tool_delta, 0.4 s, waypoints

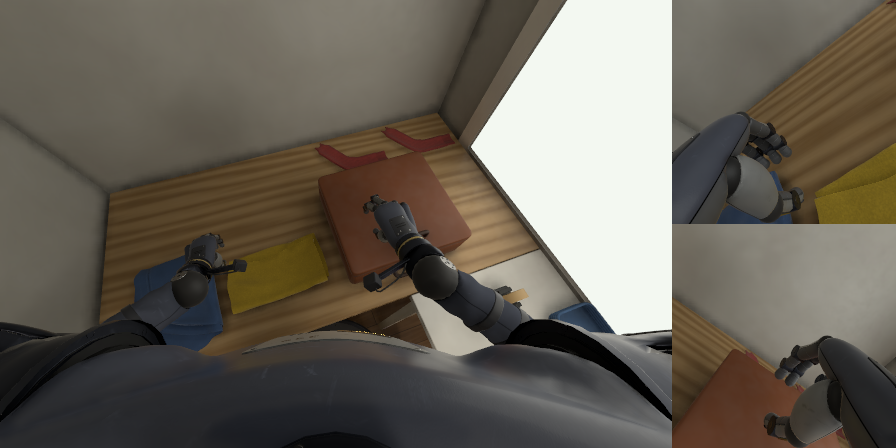R 91 539 284, -17 87 46, -29 -49 82, 39, tips 14 20 125, 24 74 125, 7 74 125, -10 40 66, -21 39 59. L -330 682 252, -6 98 19, 33 20 -92, 36, tips 15 -21 124, 21 -73 125, 4 -73 125, -13 -73 122, -28 -75 109. Base. Head 0 63. Camera 1589, 0 89 45, 100 0 0

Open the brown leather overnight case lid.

R391404511462500499501t500500500i500501500m500501500r500500500l501500500 L500500500500500500499t500500500i500501500m500501500r500500500l500500500 B500500500
